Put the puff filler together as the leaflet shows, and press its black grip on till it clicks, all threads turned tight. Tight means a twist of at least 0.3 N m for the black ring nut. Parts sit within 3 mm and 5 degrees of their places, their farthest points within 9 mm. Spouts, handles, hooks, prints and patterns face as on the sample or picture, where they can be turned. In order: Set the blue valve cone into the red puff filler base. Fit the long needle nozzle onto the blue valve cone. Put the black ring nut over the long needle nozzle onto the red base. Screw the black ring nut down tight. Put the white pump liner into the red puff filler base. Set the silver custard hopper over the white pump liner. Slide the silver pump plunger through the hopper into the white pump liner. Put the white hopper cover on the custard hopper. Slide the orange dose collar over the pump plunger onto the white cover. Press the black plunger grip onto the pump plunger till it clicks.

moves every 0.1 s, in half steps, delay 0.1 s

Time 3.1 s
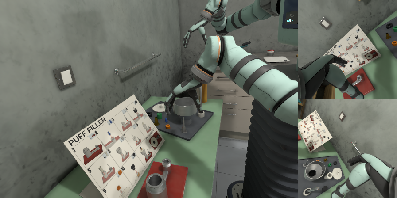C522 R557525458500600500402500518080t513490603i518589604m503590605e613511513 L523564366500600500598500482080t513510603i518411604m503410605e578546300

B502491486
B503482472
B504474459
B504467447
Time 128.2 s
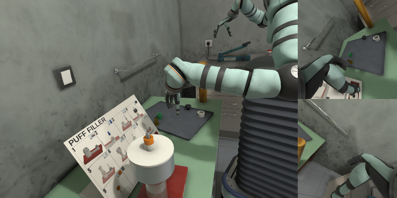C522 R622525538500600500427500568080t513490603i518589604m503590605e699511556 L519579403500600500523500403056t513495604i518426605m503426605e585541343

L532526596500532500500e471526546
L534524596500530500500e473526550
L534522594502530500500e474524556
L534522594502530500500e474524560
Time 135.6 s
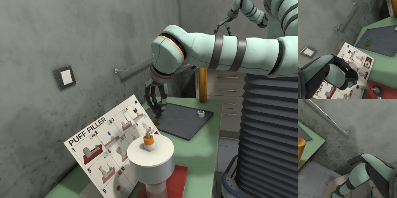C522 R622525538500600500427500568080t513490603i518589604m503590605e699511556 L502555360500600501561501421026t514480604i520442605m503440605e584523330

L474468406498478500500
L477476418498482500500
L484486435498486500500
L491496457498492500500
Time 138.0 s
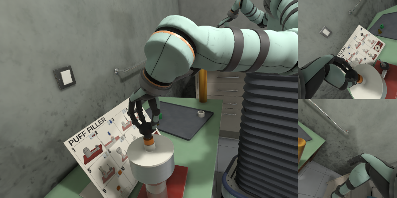C522 R622525538500600500427500568080t513490603i518589604m503590605e699511556 L494554333499600498576500435026t513480604i522443605m505440605e582519329

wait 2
L502500500
hold
L502502500
L502506500t507461480i495527488
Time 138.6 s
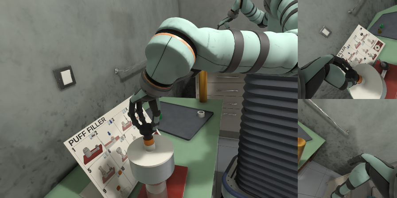C522 R622525538500600500427500568080t513490603i518589604m503590605e699511556 L494554333499600498576500435026t514480604i522443605m505440605e582520329

L502510500
L502514498
L500518498i499525490m501514495
L500522498
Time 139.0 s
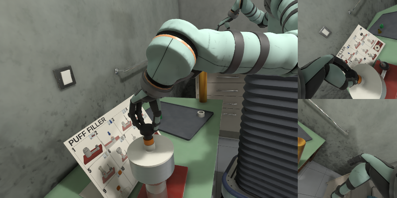C522 R623525539500600500427500568080t513490603i518589604m503590605e699511556 L495555334498600498576500435026t517480604i516442605m503441605e582520329

L500526496t501461480m500513495
hold
L500524494
L498518494
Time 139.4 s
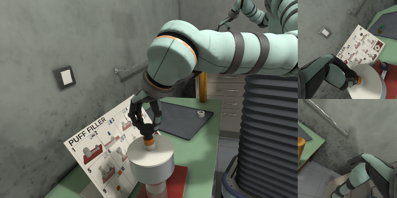C522 R623525539500600500427500568080t513490603i518589604m503590605e699511556 L495555334498600498576501435026t516480604i514442605m502441604e581521330

L498512494
L498506494
L500504494
L500504496
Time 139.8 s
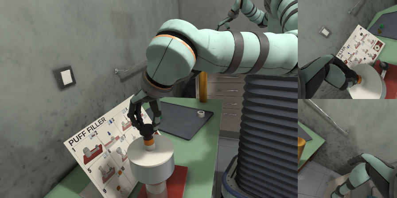C522 R623525539500600500427500568080t513490603i518589604m503590605e699511556 L495555334499600498576500435026t515480604i514441605m501441604e582520329

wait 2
L502502498t501479493i502514496m501507498
Lt499500500i500501500m500501500
Lt500501500i500499500m500499500
Lt500501500i499499500m500498500
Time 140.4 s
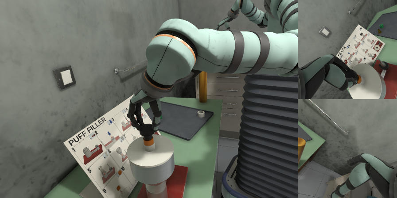C522 R622525538500600500427500568080t513490603i518589604m503590605e699511556 L495555333499600498576500435027t516481604i514441605m501441605e582520329

Lt500501500i499498500m500498500
L502496500
L502478500t499508500i500492500m501492500
L506456502t498514500i501485500m501487500
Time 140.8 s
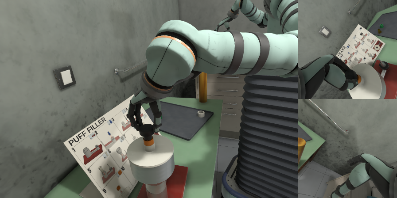C522 R622525538500600500427500568080t513490603i518589604m503590605e699511556 L495555333499600498576500435032t516483604i513438605m501439605e582520329

L519432511t498513500i503486500m502487500
L531420520t498508500i504493500m501493500
L539430522i503499500e527476482
L539446522t499500500m501500500
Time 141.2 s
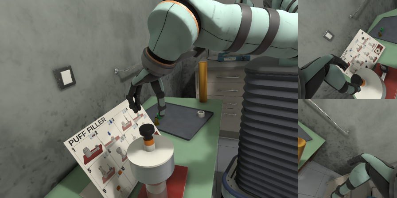C522 R622525538500600500427500568080t513490603i518589604m503590605e699511556 L498543335499600498576500435058t514496604i516424605m503426605e585514325

L529466516
L517480509
L508490504
hold
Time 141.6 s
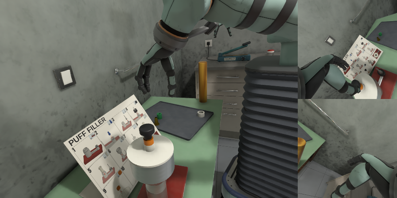C522 R622525538500600500427500568080t513490603i518589604m503590605e699511556 L504535339498600498576500435058t513496604i517425605m504426605e590511323

hold
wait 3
L502496502
L504496502
L504496502
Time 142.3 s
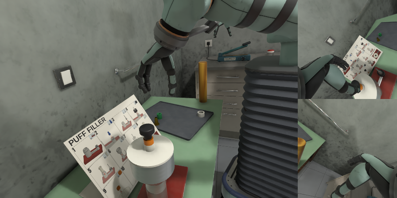C522 R622525538500600500427500568080t513490603i518589604m503590605e699511556 L504534339499600499576500435058t513496604i517425605m504426605e590511323

hold
hold
hold
hold
